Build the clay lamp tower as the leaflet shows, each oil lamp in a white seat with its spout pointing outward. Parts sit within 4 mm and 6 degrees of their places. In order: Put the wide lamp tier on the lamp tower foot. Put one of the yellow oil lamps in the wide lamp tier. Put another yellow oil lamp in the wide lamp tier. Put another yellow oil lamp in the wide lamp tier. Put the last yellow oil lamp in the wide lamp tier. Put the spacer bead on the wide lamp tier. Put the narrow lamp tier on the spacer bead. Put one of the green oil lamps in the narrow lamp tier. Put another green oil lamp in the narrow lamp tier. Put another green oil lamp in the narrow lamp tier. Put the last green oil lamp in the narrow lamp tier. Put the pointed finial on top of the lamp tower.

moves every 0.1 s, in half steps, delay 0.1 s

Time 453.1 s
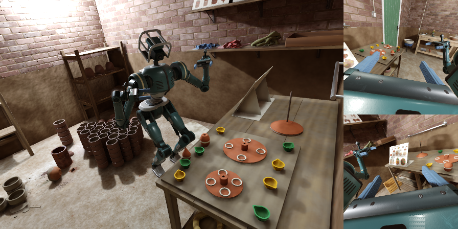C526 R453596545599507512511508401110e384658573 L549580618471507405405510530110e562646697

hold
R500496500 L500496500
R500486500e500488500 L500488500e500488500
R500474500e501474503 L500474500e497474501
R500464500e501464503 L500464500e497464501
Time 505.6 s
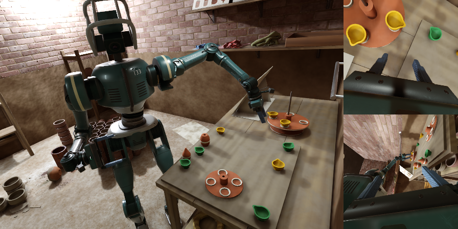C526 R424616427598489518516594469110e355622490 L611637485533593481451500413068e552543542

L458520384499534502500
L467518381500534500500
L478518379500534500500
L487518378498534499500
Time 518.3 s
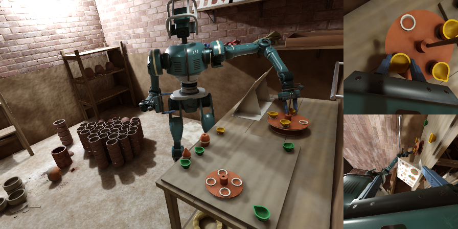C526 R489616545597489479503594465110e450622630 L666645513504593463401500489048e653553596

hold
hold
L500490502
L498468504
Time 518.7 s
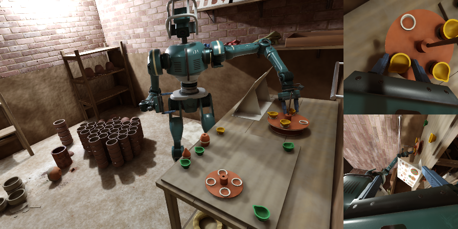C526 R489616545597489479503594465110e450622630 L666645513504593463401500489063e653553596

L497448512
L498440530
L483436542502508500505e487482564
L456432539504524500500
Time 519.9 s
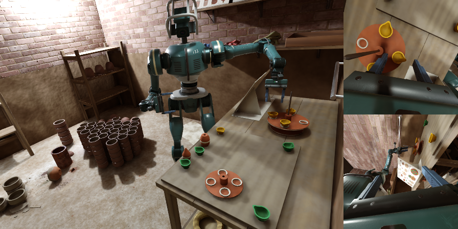C526 R489616545597489479503594465110e450622630 L634622508485596477416500555068e653553593

L418504457505554493500
L417502466505552493500
L418504472505552491500
L421504477503554492500e479514426
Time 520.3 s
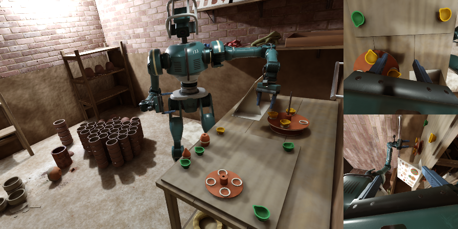C526 R489616545597489479503594465110e450622630 L616623498482598489446500584068e652559574

L420504485503554492500
L417502494501552492500
L415504500501552492500
L416504506501554492500
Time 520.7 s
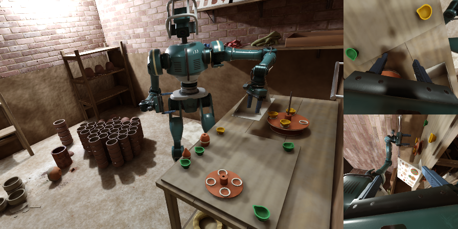C526 R489616545597489479503594465110e450622630 L598624495486599498484500599068e646563559

L415506512499554492500
L415506516497554490500
L416508518497552490500e459506444
L415514516497552492500e453506443
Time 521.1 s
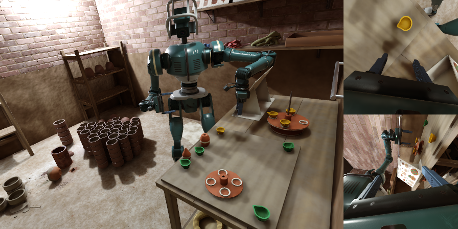C526 R489616545597489479503594465110e450622630 L579625497493600502526500596068e639565546

L417524514497550492500e451510445
L423536515497548494500e448522452
L441542511498538496500e460522467
L466542506498520498500
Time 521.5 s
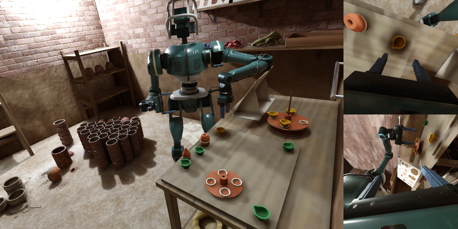C526 R489616545597489479503594465110e450622630 L560630501499600501561500579068e628568534

L486532502498508500500
L496516500
L500504500500500500500
L500500500
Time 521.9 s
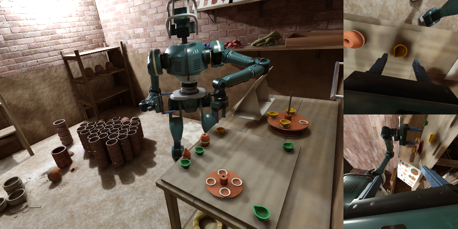C526 R489616545597489479503594465110e450622630 L556637502500600500569500572068e624571531

hold
Le500492498
Le499470492
L498500500e494454487
Le490448485
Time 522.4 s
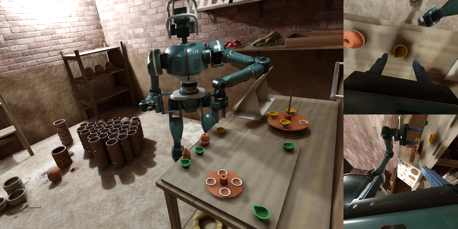C526 R489616545597489479503594465110e450622630 L556637502500600500569500572068e624568531

Le490448487
Le491450489
Re498500500 Le487450490
Le487450491
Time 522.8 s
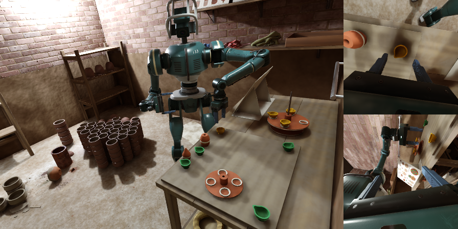C526 R489616545597489479503594465110e450622630 L556637502500600500569500572068e622557528

hold
hold
hold
L500500500
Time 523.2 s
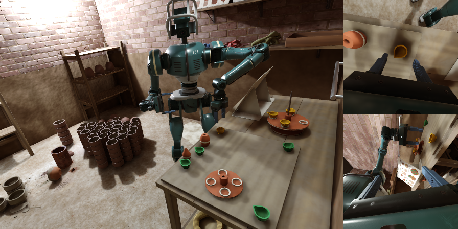C526 R489616545597489479503594465110e449623630 L556637501500600500569500572068e620551527

hold
L500504500
L500522500500502500500e493504495
L500542498
L500558498
L500566500
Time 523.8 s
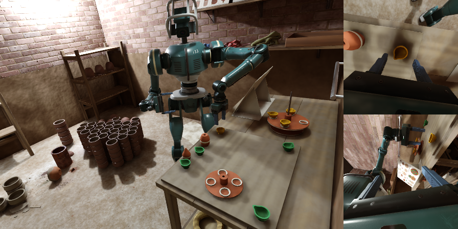C526 R489616545597489479503594465110e449622630 L556642501500600500570500572068e619552525

L500554500
L500538498
L500528500
L500522500
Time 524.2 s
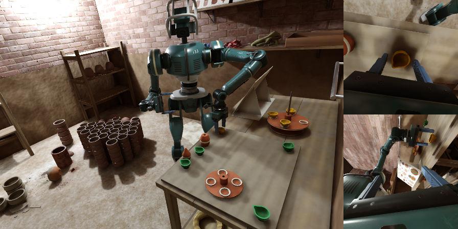C526 R489616545597489479503594465110e450622630 L556654501500600500570500572068e616559524

hold
L500502500
L500500500500500500474
hold
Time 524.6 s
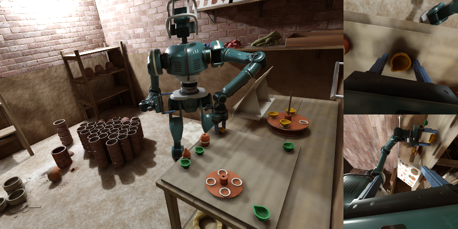C526 R489616545597489479503594465110e450622630 L556657501500600500570500572068e616561524

hold
hold
hold
hold
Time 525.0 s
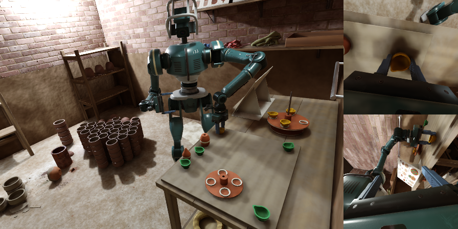C526 R489616545597489479503594465110e450622630 L556657501500600500570500572047e616561524

L500496500500500500494
L500482500
L500466500
L500454500
L500448502
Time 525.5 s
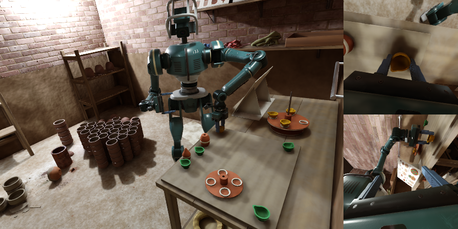C526 R489616545597489479503594465110e449622630 L556653501500600500570500572047e617559524

L500456502
L500470500e502476502
L500484500e502486502
Le500494500
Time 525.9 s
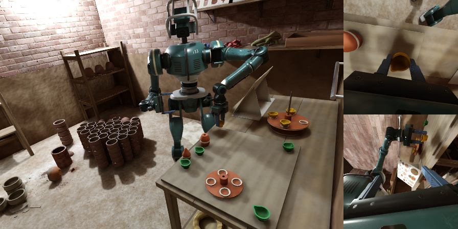C526 R489616545597489479503594465110e450622630 L556643501500600500570500572047e619553525

hold
hold
hold
hold
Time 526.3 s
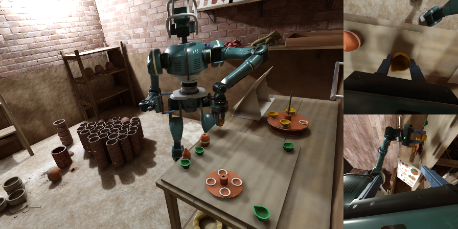C526 R489616545597489479503594465110e450622630 L556643501500600500570500572047e618553525

L520492485500496500500
L547484470500492500500
L571478457500490500500
L590472447498486500500
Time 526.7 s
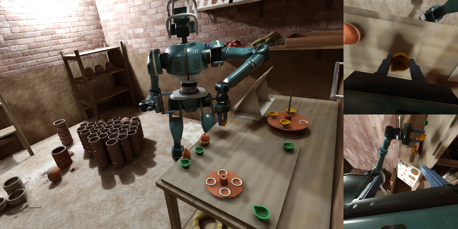C526 R489616545597489479503594465110e450622630 L561641498500600500567500574047e622552528

L602466443498484500500
L608464445500482500500
L611466449500482500500
L611466452500482498500
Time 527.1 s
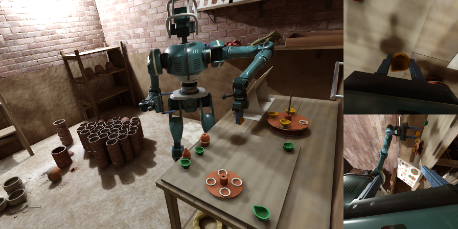C526 R489616545597489479503594465110e450622630 L583634486500600500558500581047e632550536

L614464458500482498500e521488528
L615464466498482500500e522486530
L616464476498482500500
L621464486500482498500
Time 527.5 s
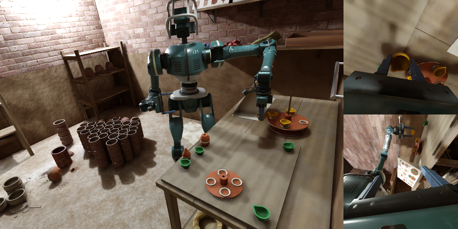C526 R489616545597489479503594465110e449622630 L608626477500600499546501589047e637548543

L621466500500482498500
L619468514500482500500
L620472526500482500500
L619480536500482498500
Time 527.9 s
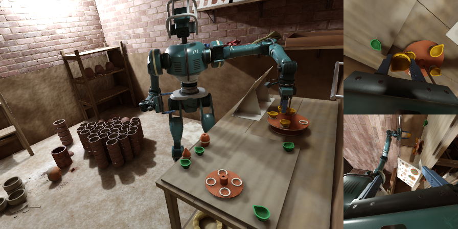C526 R489616545597489479503594465110e449622630 L635619476500600499533501594047e642548550

L615502539500484498500
L609526535500484500500
L584558526500488500500e503516506
L554580516500492498500e497520492
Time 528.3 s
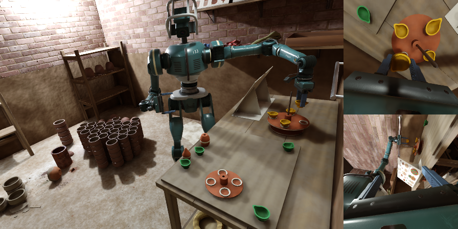C526 R489616545597489479503594465110e449622630 L661619484500600499521501598047e646551558

L525570507e495520489
L508550503
L502524500
L500508500
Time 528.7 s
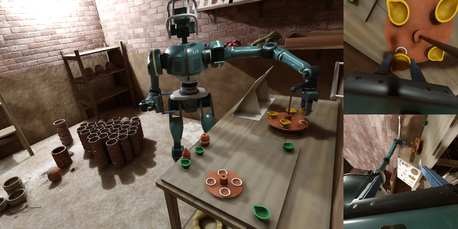C526 R489616545597489479503594465110e449622630 L669633487501600499517501598047e645555556

hold
hold
L504518502500498502500
L506538501500496502500
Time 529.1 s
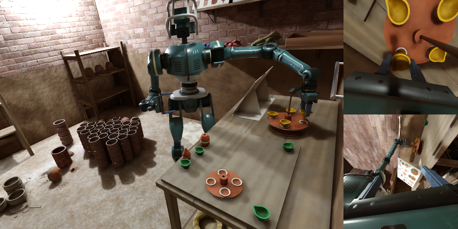C526 R489616545597489479503594465110e449622630 L669634487501600499517501598047e645555555

L504538500
L500526500
L500518500498500500500
L500516500
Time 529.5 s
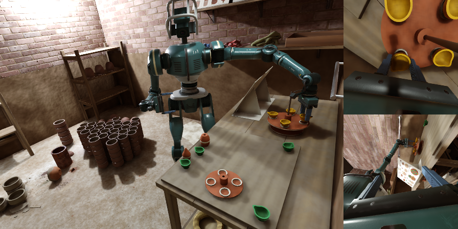C526 R489616545597489479503594465110e449622630 L670642487501600499516501599047e644558553

L500514500
L500512498
hold
L500502502
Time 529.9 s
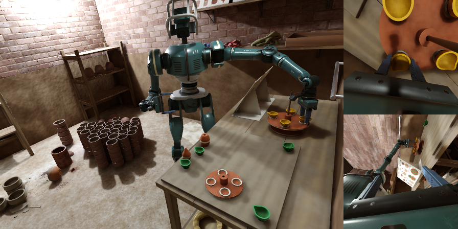C526 R489616545597489479503594465110e449622630 L670645487500600498516502599047e644560552

L500502502
hold
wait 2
L500502500502500500516
hold
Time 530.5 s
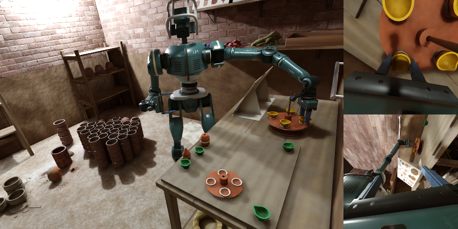C526 R489616545597489479503594465110e449622630 L669645487500600498516502599047e644560552

hold
hold
hold
hold
L500486500
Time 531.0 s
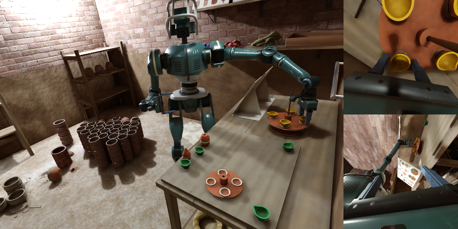C526 R489616545597489479503594465110e449622630 L669645487501600499516501599063e643560552

L500462500
L500444502
L498438502
L498436500500500502511
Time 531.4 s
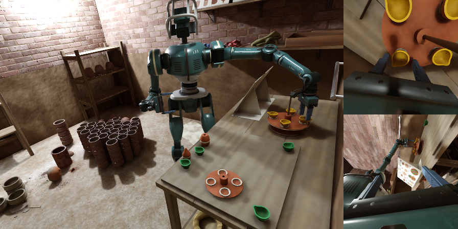C526 R489616545597489479503594465110e449622630 L669638487501600499516501599063e645557554

L496434500
L492434501500498500500
L490434499500496500500
L488436499500496502500
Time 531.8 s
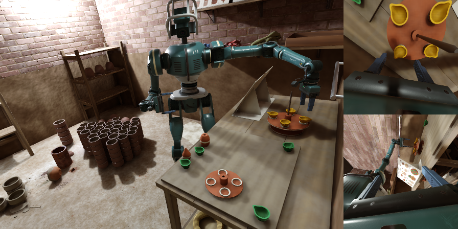C526 R489616545597489479503594465110e449622630 L668623487500600499515501599074e647552558

L482438500500496502500e503476506
L476438499500494502500
L472438499502492504500
L468444500502492504500
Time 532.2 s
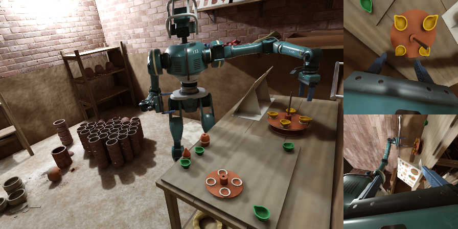C526 R489616545597489479503594465110e449622630 L664609487499600498511502599074e647548561

L464448498500490504500
L457450497501488506500
L449456498501486506500
L443464497501486506500
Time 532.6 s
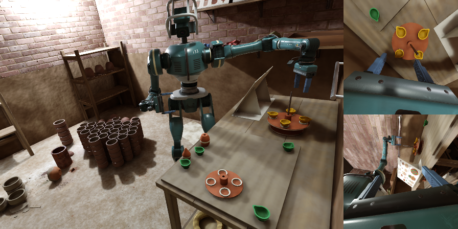C526 R489616545597489479503594465110e450622630 L656597486496600499503501600074e647545561

L437470495501484508500
L423478493501480510500
L402484492499474510500e496486497
L386494489497468512500
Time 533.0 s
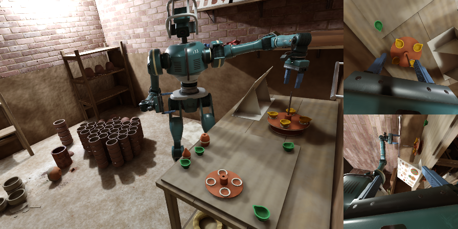C526 R489616545597489479503594465110e450622630 L642590485490600498490501599074e647543561

L378506490498466514500
L376520489498466514500
L376530487496466515500
L378536486494466515500
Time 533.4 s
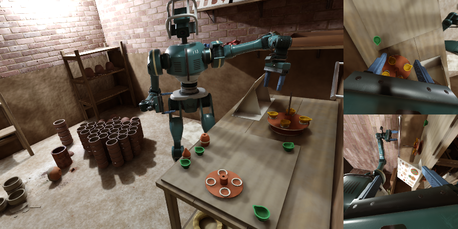C526 R489616545597489479503594465110e449622630 L615591483483598493465501594074e646542559

L380542488493466513500e484496470
L380546486493468513500e479494462
L381548486493468513500e472498453
L383550486491468511500e466498448
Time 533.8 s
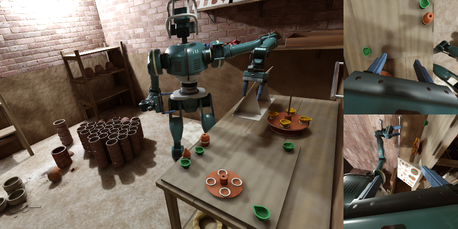C526 R489616545597489479503594465110e449622630 L588600480477596483442501582074e642541552

L383550486491468511500e457498441
L383550486491468511500e446498434
L385554485489468509500
L387556485489468507500
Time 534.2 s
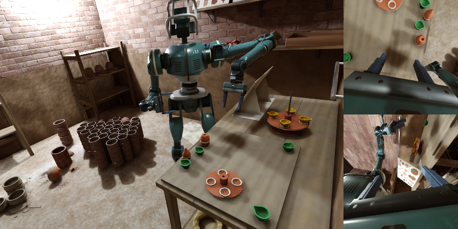C526 R489616545597489479503594465110e449622630 L562611477475593472424500565074e632541539

L389558485489468507500
L397562484489470507500
L410564487489474507500
L430558490491480505500
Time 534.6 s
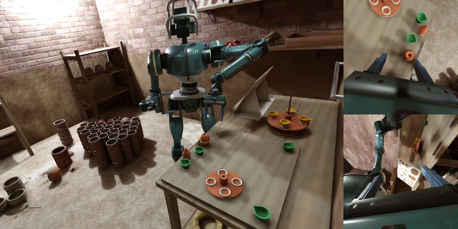C526 R489616545597489479503594465110e449622630 L538624475479589459411500545074e614545523

L459548493494488503500
L481532496
L494514499
hold
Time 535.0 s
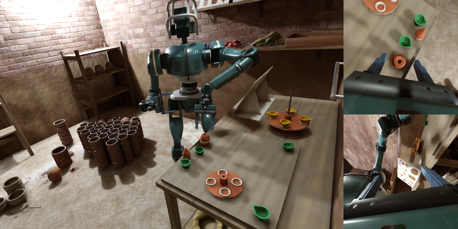C526 R489616545597489479503594465110e449622630 L528634474482587454407500536074e603554518

hold
L504522498
L503546496500498500500e492522497
L504564498e485534496
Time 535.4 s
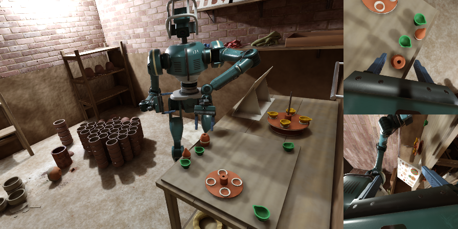C526 R489616545597489479503594465110e449622630 L528636473482587453407500536074e603556518

L500566498e486544498
L500556500e490534499
L500540500
L500530500
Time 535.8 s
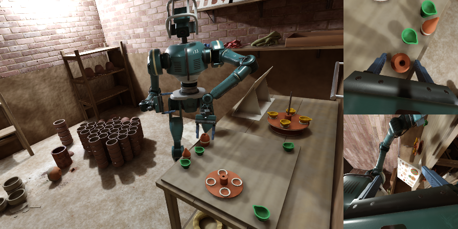C526 R489616545597490479503594465110e449622630 L528650473482587453406500535074e600563517

L500522500
hold
L500502500
L500500500500500500470
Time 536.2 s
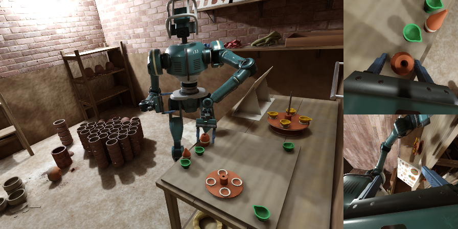C526 R489616545597489479503594465110e449622630 L528655473482587453406500535074e599567517

hold
hold
hold
hold
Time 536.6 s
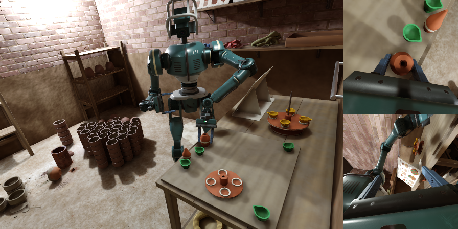C526 R489616545597489479503594465110e449622630 L528655473482587453406500535054e599567517

hold
L500498500
L500484500
L500466500
L500450500
